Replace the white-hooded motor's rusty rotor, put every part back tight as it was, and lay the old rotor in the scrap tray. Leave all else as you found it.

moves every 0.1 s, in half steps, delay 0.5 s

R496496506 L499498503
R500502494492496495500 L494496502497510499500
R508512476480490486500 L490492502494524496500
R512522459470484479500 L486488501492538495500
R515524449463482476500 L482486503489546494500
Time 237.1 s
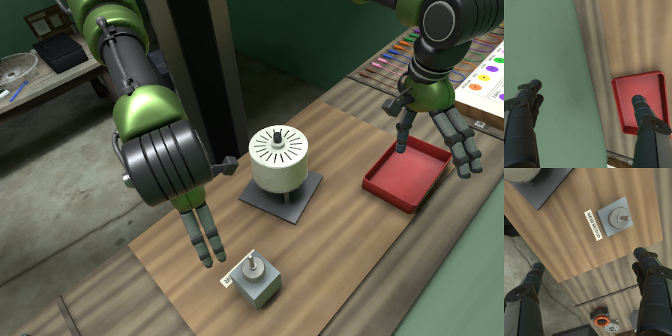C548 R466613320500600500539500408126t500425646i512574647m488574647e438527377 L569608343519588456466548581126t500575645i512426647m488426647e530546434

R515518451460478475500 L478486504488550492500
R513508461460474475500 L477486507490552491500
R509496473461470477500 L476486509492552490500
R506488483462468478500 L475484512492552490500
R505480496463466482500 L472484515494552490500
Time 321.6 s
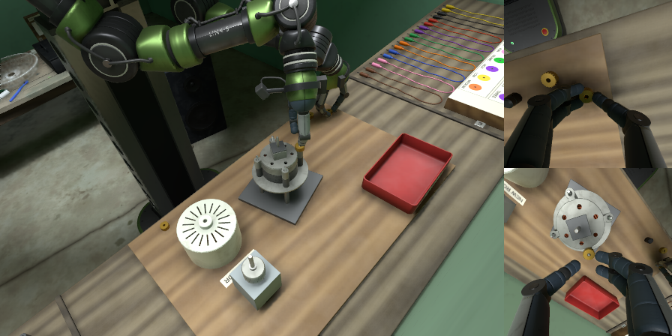C548 R514615371500600500496500600021t500480645i512519647m488518647e427567391 L543656438498600499592502539011t500514645i512486647m488487646e452582470

R495498498 L496496500
R492498497
hold
hold
L497498499
hold
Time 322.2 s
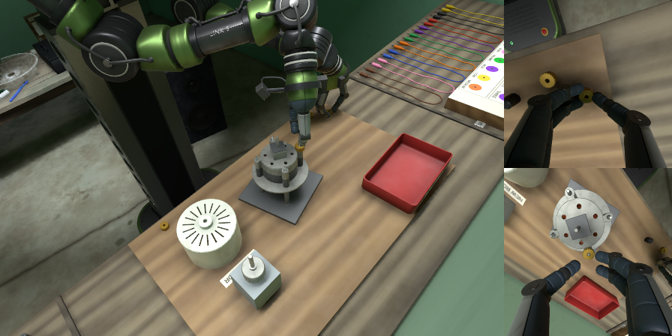C548 R514615371500600500496500600021t500480645i512519647m488518647e427567391 L543656438498600499592502539011t500514645i512486647m488487646e453582470

hold
R496520501 Lt500496498i500505498m500503499
R496538501 L498498501500498500500t500499500i500501500m500501500
R496546501 Lt500501500i500499500m500499500
R498540501 L498498501500500500500t500502500i500497500m500497500
R498526501 Lt500504500i500496500m500496500
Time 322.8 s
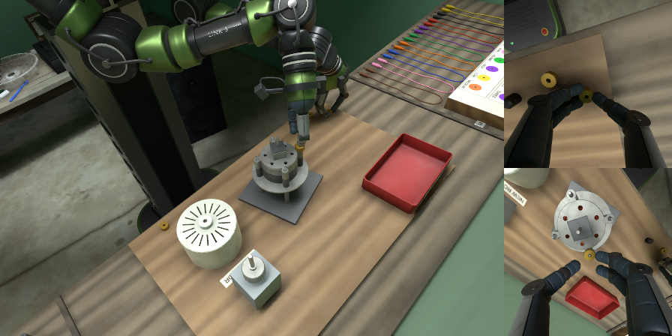C548 R514615371500600500496500600021t500480645i512519647m488518647e427567391 L543656438498600499592502539011t500514645i512486647m488487646e452582470

L497494499t500506500i500494500m500494500
L497482499
R496500500 L496470500m500496501
L496464501
L498464501t500501501
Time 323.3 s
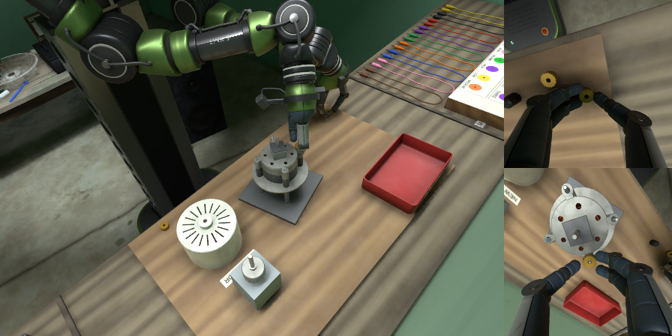C548 R514622371500600500496500600021t500480645i512519647m488518647e427567391 L543656438498600499592502540015t500517645i512484647m488485646e453582470

L498474501m500499500
L497484499
hold
hold
hold
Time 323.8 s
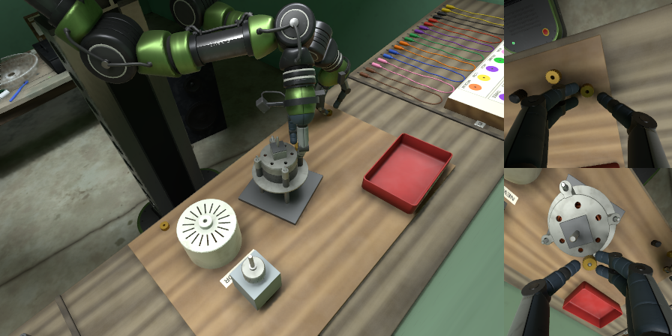C548 R514623371500600500496500600021t500480645i512519647m488518647e426567391 L543652438498600499592502539026t500522645i512478647m488479647e452582470

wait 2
R508498503
R516498502
R521496492
R515496477
R493498477
R469498482
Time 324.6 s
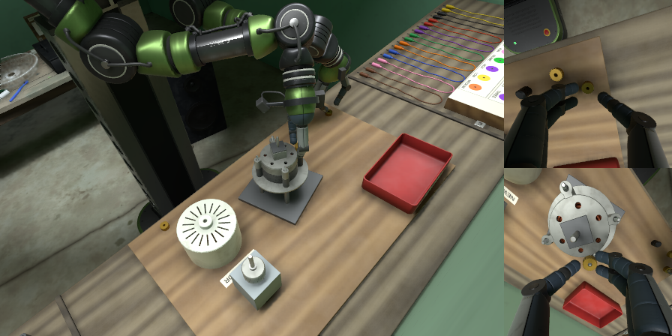C548 R514623371500600500496500600021t500480645i512519647m488518647e426567391 L543650437498600499592502540027t500523646i512478647m488478647e452582470

R449498490i500493498
R441500497i500490498
R454502524i500491498
R478504547i500497499m500493498
R513500544i500501500m500492498
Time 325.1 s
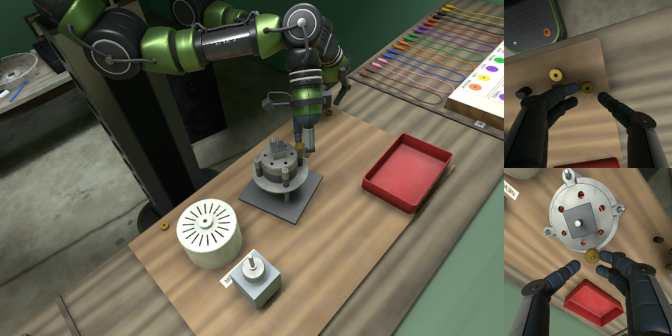C548 R516623369500600500496500600024t500480645i512525648m488518647e429566390 L543650438498600499592502540027t500523646i512478647m488478647e452582470

R537498529m500497499
R554498511m500499500
R562496504m500501501
R542498481t500506499
R511498457t500507498m500501500
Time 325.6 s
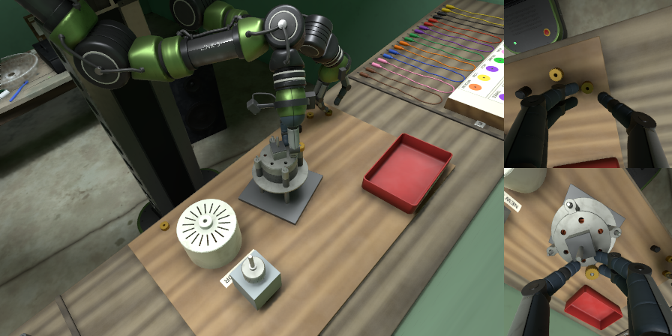C548 R509623371500600500496500600021t500480645i512517646m488521647e422570391 L543650437498600499592502540027t500523646i512478647m488478647e452582470

R476498454t500502500
R453498467
R438498483
R436500495i500493499
R456500524i500493499
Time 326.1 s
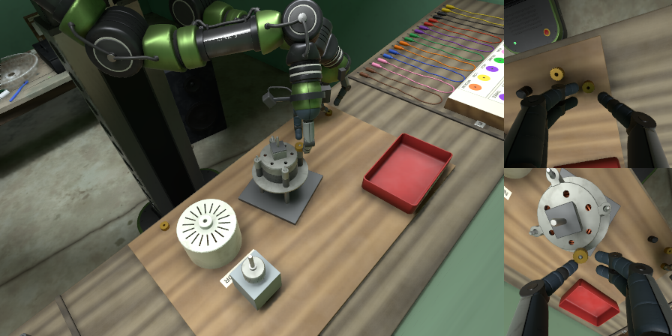C548 R518623374500600500496500600023t500478646i512518646m488519647e431565392 L543650437498600499592502540027t500523646i512478647m488478647e452582470

R482500548i500498500m500492499
R516498545m500491499
R537498529i500501500m500497500
R554498511
R560498505m500501500
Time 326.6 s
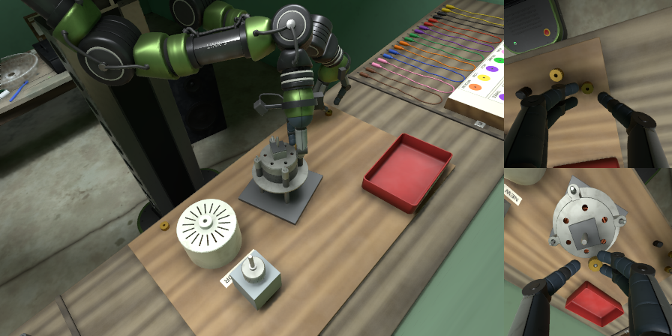C548 R512623369500600500496500600026t500480646i512521647m488526648e424569390 L543650438498600499592502540027t500523646i512478647m488478647e451582470

R542498481t500506498
R511498457t500507498
R477498453t500503499
R453498467t500501500
R438498483t500499500
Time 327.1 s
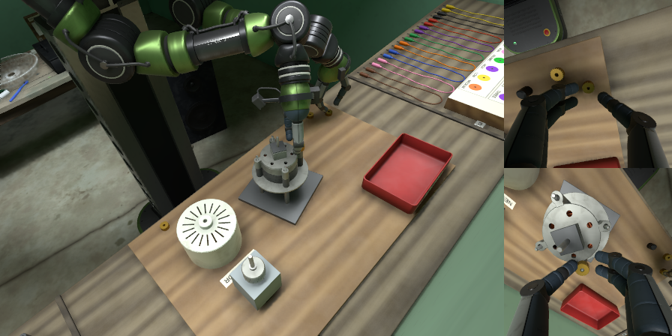C548 R513623374499600500497500600026t500475647i512519647m488518647e426568392 L543649437498600499592502539027t500523646i512478647m488478647e452582470

R436500495i500492498
R456500524i500493498
R482500548i500497499m500492498
R516498545i500500501m500492497
R537498529i500501500m500497499
